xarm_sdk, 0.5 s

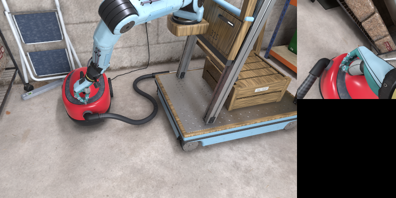R 839 -39 244, 0 -13 -99, 100 1 0, 1, tips 14 39 125, 24 52 124, 7 56 126, -10 42 59, -21 41 54. Camera 710 889 989, -18 -74 -65, -97 24 0
arm.set_servo_cartesian([838.7, -39.0, 243.6, 179.9, 7.7, 90.5])
arm.set_gripper_position(7)
arm.move_thumb(14.5, 38.5, 124.7)
arm.move_index(24.0, 52.1, 124.4)
arm.move_middle(6.5, 56.4, 125.5)
arm.move_ring(-9.7, 41.6, 59.0)
arm.move_little(-21.2, 40.9, 53.6)

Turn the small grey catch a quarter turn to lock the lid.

arm.set_servo_cartesian([838.5, -38.5, 241.7, 174.8, 6.3, 49.3])
arm.set_gripper_position(0)
arm.move_thumb(20.9, 75.2, 104.9)
arm.move_index(21.2, 42.0, 119.8)
arm.move_middle(4.6, 38.4, 114.5)
arm.move_ring(-10.6, 42.5, 57.6)
arm.move_little(-21.2, 40.8, 52.7)
